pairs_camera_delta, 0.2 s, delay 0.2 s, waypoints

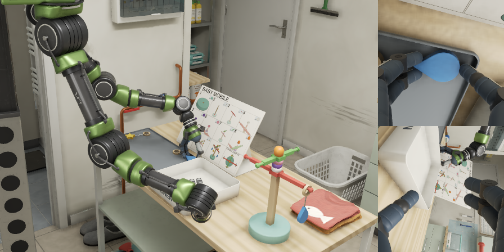R 27 231 1541, -8 -23 97, -13 -96 -24, 58, tips 0 -38 145, 12 37 147, -12 37 146. L 11 138 2032, -3 92 40, 71 30 -64, 47, tips 0 32 146, 12 -31 147, -12 -32 147. Base. Camera 964, 3 -92 -40

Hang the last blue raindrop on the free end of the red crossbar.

R: position x=+0 y=+0 z=+0 rotation rx=+0.1 ry=-0.1 rz=-0.2 grip=+1 thumb thumb_x=+0 thumb_y=+0 thumb_z=+0 index index_x=+0 index_y=+0 index_z=+0 middle middle_x=+0 middle_y=+0 middle_z=+0 | L: position x=+0 y=+0 z=+0 grip=-16 thumb thumb_x=+0 thumb_y=-10 thumb_z=-2 index index_x=+0 index_y=+7 index_z=-2 middle middle_x=+0 middle_y=+7 middle_z=-1 | base forward=+0 left=+0 turn_left=+0.0
